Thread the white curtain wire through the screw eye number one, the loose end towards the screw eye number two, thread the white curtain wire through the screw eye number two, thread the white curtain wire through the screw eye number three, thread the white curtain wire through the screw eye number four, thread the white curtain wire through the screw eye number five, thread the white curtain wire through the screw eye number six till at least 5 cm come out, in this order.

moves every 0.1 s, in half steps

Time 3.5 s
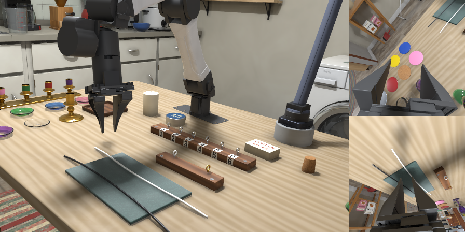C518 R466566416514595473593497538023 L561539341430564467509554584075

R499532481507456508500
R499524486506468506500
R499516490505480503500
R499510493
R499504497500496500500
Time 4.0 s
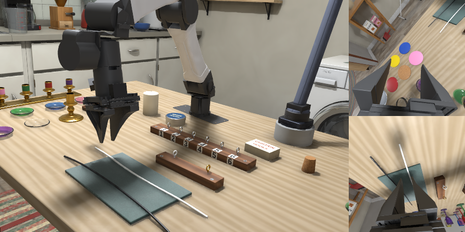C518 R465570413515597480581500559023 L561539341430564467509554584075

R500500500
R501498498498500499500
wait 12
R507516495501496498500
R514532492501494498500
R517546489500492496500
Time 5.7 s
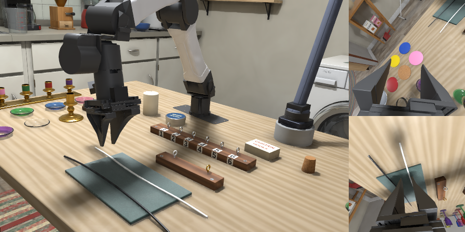C518 R466572412516597479580500560023 L561539341430564467509554584075

R520552488500490496497
R519552490502490496500
R516544495
R509534500
R504524502503500499500
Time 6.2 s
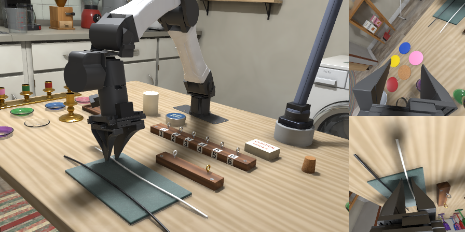C518 R468579410517596479577500564020 L561539341430564467509554584075

R502514501500500500500
R500508500499500502500
R503506499
hold
hold
R500508500500500500480
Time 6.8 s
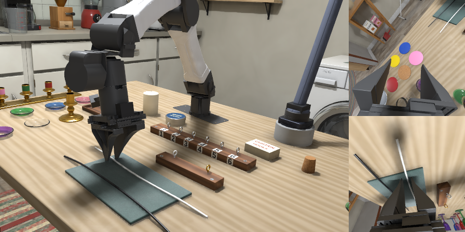C518 R468579410517596479577500564019 L561539341430564467509554584075

hold
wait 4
R499494497497500501500
R500482496
R504468493
R506454489495500502500
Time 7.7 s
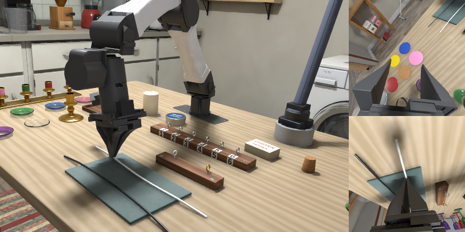C518 R469578411518596480577499564002 L561539341430564467509554584075

R510434482491500500500
R513414480487500495500
R512390474479502489500
R513374473469502481500
R517368473462506474500
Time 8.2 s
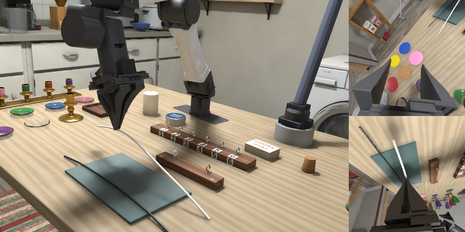C518 R472557406527590466578500563002 L561539341430564467509554584075

R521370478456510472500
R525384484456518472500
R525402496461528476500
R524430511472542485500
R522450526483554493500
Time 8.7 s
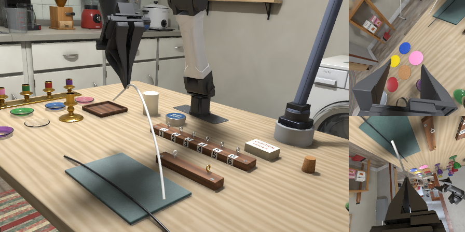C518 R478535404529570435591501542002 L561539341430564467509554584075

R517468539492564498500
R515478544496570500500
R514486549498572499500
R512488550498572499500
R509492550497574501500
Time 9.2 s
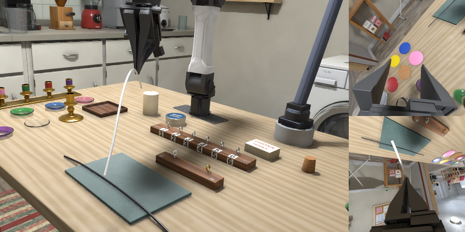C518 R481531415488569428599500483002 L561539341430564467509554584075

R508494552497574501500
R510498558499574502500
R511500559500574500500
R513496555497574501500
R511492551497574501500
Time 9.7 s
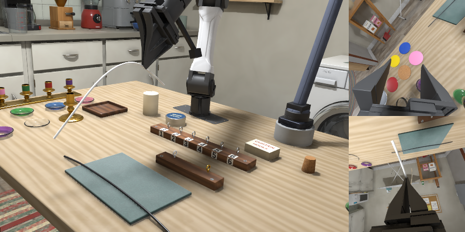C518 R483531427451568447574500432002 L561539341430564467509554584075

R512498552499576502500
R512502550500574500500
R512498545496572498500
R510492544491568495500
R510484549481564489500
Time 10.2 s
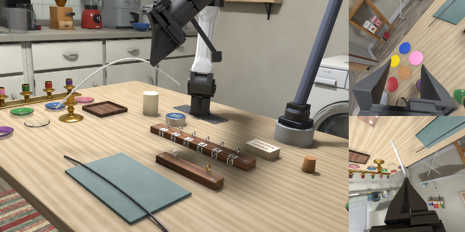C518 R486531441430570487514496401002 L561539341430564467509554584075

R510478549470558484500
R511480547460552481500
R510480544453546477500
R509478542445542475500
R508480539445538475500
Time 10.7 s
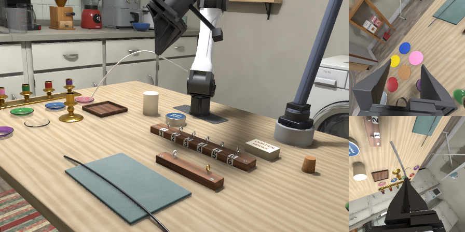C518 R488527450439578488475466409002 L561539341430564467509554584075

R504484539451538478500
R498488542460536481500
R484498555483530486500
R467506569505526491500
R445520584531524497500
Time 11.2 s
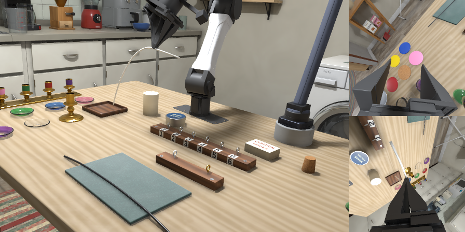C518 R484525465445583489444454431002 L561539341430564467509554584075

R429530596550522500500
R421538598563518502500
R424540593564516501500
R440546581557514497500
R458552564543510492500
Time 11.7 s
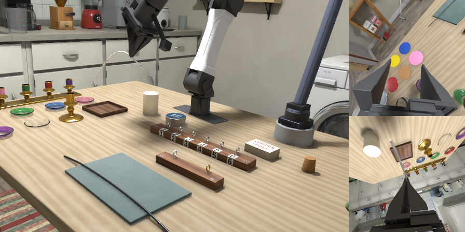C518 R468534485446577533435487426002 L561539341430564467509554584075

R482560533522506485500
R501566507504502480500
R519572483489502474500
R531576469480502473500
R537578466478500474500
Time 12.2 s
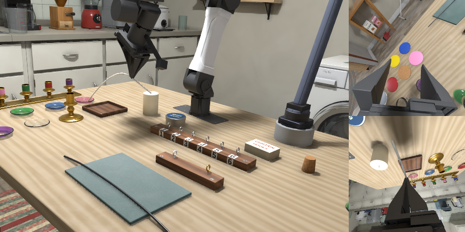C518 R470551485462586534432499427002 L561539341430564467509554584075

R540580469478498474500
R536576472478498474500
R530570475478498474500
R525560479478498477500
R520550484482498479500
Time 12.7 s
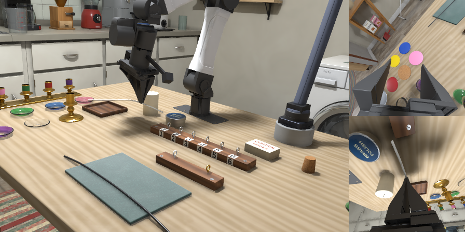C518 R477567478480597516433499426002 L561539341430564467509554584075

R516538488486500483500
R511528492491500488500
R508518498
R504512500
R500506500
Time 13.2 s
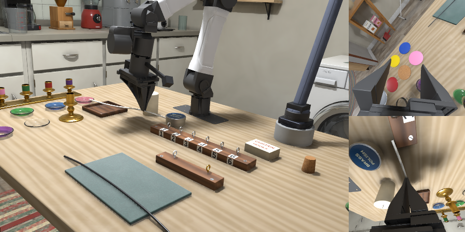C518 R479571477486598511433499426002 L561539341430564467509554584075

R500500500
R500500500500500500500
hold
hold
R498498499
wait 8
R501502494502502501500
R502504488502504501500
R505506482504506500500
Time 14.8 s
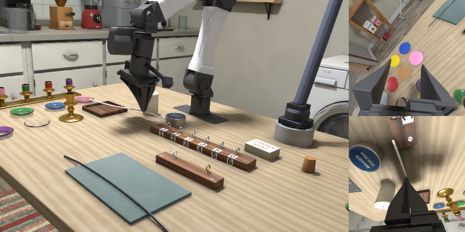C518 R479572476486598512432499426002 L561539341430564467509554584075

R508506481504508500500
R510506485504506497500
R509504491503504499500
R504502493500502500500
R498498495
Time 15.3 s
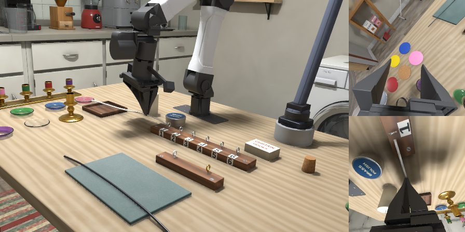C518 R481573473488598514429501429002 L561539341430564467509554584075

R497498496497500501500
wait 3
R500500496497498501500
R503500495497496501500
R506502494497498501500
R511502492
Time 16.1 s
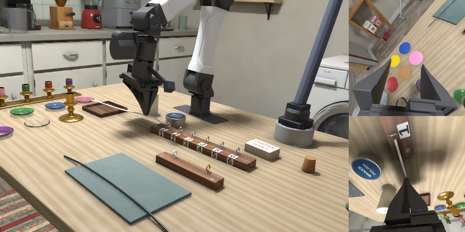C518 R482573472487598513430500429002 L561539341430564467509554584075

R515502493
R517502493500500500500
R517502493
R515500494
R506500497
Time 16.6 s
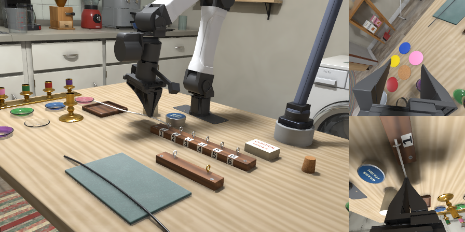C518 R484573470487598513430500429002 L561539341430564467509554584075

R501500498
R501500498500500500500
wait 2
R505502498
R513502498503500499500
R516502491
R519500485
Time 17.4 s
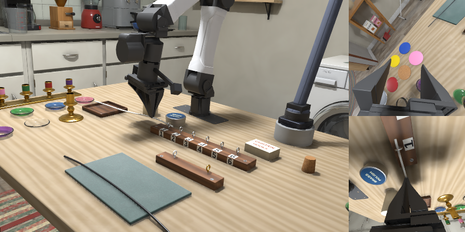C518 R486573469487598513430501428002 L561539341430564467509554584075

R519500481
R518498480
R517498482
R514498483500500500500
R511498483
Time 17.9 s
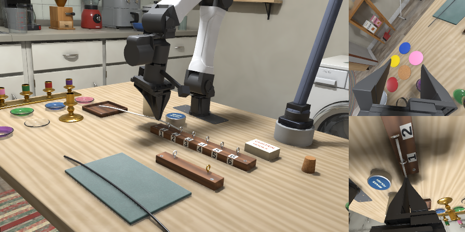C518 R490574465488598514430501428002 L561539341430564467509554584075

R510498485
R509498487
R506498489
R501498494
R499498497499500502500
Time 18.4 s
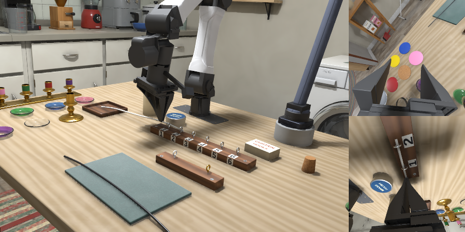C518 R493574463488598513430501428002 L561539341430564467509554584075

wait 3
R503498490498496499500
R505496482498492499500
R511496479
R519496478
R521496478500500500500
